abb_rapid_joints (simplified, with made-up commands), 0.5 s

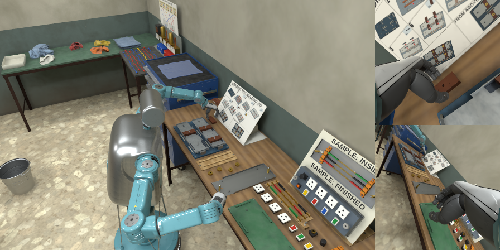R joints 100 106 -74 105 137 -72 -58, 391 -437 192, 15 21 -97, 55 79 26, 22, tips 15 29 124, 22 65 125, 4 65 125. L joints 109 76 -107 89 70 -48 37, 577 508 36, 0 0 -100, -97 -25 0, 48, tips 15 -15 124, 22 -79 125, 4 -78 125. Torso joints 202. Base. Camera 173 -1203 1198, 10 81 -57, 99 -15 -4
T_ROB_R: MoveAbsJ [99.9,105.7,-73.8,104.6,137.3,-72.4,-57.9], v10, fine, tool0;
T_ROB_R: g_MoveTo 21.7;
T_ROB_R: Set_thumb [14.9,28.7,124.0];
T_ROB_R: Set_index [21.6,65.5,125.4];
T_ROB_R: Set_middle [4.1,65.2,125.4];
T_ROB_L: MoveAbsJ [109.1,76.4,-106.7,89.2,69.8,-47.5,37.2], v10, fine, tool0;
T_ROB_L: g_MoveTo 48.3;
T_ROB_L: Set_thumb [14.8,-15.1,124.0];
T_ROB_L: Set_index [21.6,-78.6,125.2];
T_ROB_L: Set_middle [4.1,-78.2,125.0];
Set_torso [202.2];
Set_base [0.0,0.0,0.0];

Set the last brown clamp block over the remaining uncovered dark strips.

T_ROB_R: g_MoveTo 22.1;
T_ROB_R: Set_thumb [14.7,28.7,124.0];
T_ROB_R: Set_index [21.5,65.5,125.4];
T_ROB_R: Set_middle [4.0,65.4,125.4];
T_ROB_L: MoveAbsJ [106.4,75.7,-107.3,88.3,68.3,-44.4,38.8], v50, fine, tool0;
T_ROB_L: Set_index [21.6,-78.4,125.1];
T_ROB_L: Set_middle [4.1,-77.5,125.0];
Set_base [0.0,0.1,0.0];
